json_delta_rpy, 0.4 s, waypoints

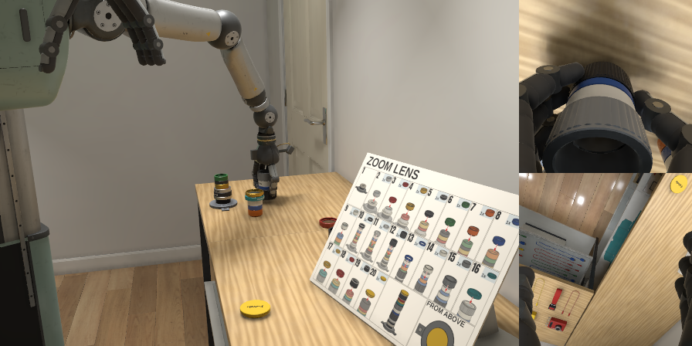R 515 45 1348, 0 0 -100, 0 100 0, 126, tips 0 -75 145, 23 74 147, 0 74 147, -23 74 147. L -44 798 896, -1 0 -100, 96 -29 -1, 52, tips 0 32 145, 23 -27 146, 0 -37 147, -23 -31 147. Base. Camera 1231 -270 1363, -75 61 -24, 64 77 -5

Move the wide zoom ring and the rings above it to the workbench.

{"right": {"position": {"x": -0.2, "y": 0.0, "z": 0.0}}, "left": {"position": {"x": -0.3, "y": 0.2, "z": -9.3}, "rotation": {"roll": 0.2, "pitch": 0.0, "yaw": 0.0}, "grip": 0.30, "thumb": {"thumb_x": 0.0, "thumb_y": -17.6, "thumb_z": -4.1}, "index": {"index_x": 0.0, "index_y": 5.2, "index_z": -1.0}, "middle": {"middle_x": 0.0, "middle_y": 12.9, "middle_z": -1.9}, "ring": {"ring_x": 0.0, "ring_y": 10.8, "ring_z": -2.0}}, "base": {"forward": 0.1, "left": 0.0, "turn_left": 0.0}}
